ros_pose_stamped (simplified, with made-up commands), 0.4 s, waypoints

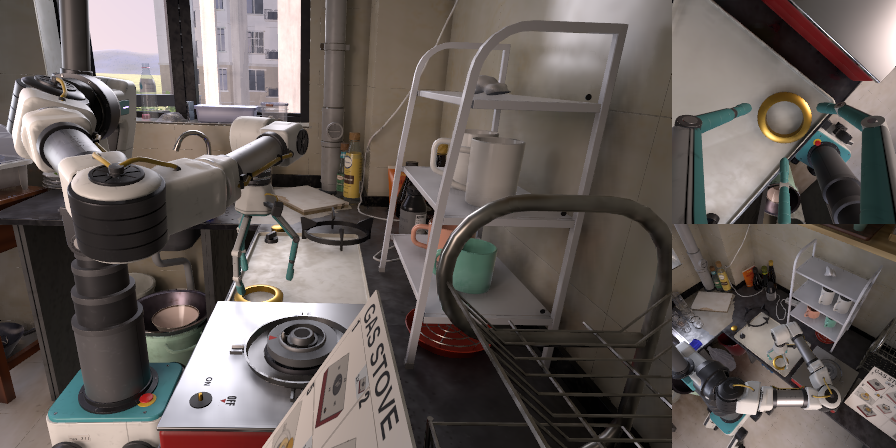R 408 -170 59, 0 0 -100, -100 -8 0, 112, tips 0 -62 199, 55 31 200, -54 32 200. Base. Camera 511 -1002 465, 6 94 -32, 100 -6 3
pose: {position: {x: 0.4080, y: -0.1698, z: 0.0587}, orientation: {x: 0.736, y: -0.677, z: 0.001, w: 0.001}}
gripper: {position: 0.1122}
thumb: {thumb_x: 0.0000, thumb_y: -0.0623, thumb_z: 0.1994}
index: {index_x: 0.0545, index_y: 0.0311, index_z: 0.1998}
middle: {middle_x: -0.0538, middle_y: 0.0317, middle_z: 0.1997}
base: {forward: 0.0000, left: 0.0000, turn_left: 0.000}

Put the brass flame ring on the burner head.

pose: {position: {x: 0.4072, y: -0.1704, z: 0.0141}, orientation: {x: 0.735, y: -0.678, z: -0.002, w: -0.003}}
gripper: {position: 0.1125}
thumb: {thumb_x: 0.0000, thumb_y: -0.0632, thumb_z: 0.1993}
index: {index_x: 0.0543, index_y: 0.0309, index_z: 0.1998}
middle: {middle_x: -0.0544, middle_y: 0.0322, middle_z: 0.1996}
base: {forward: 0.0000, left: -0.0001, turn_left: 0.000}
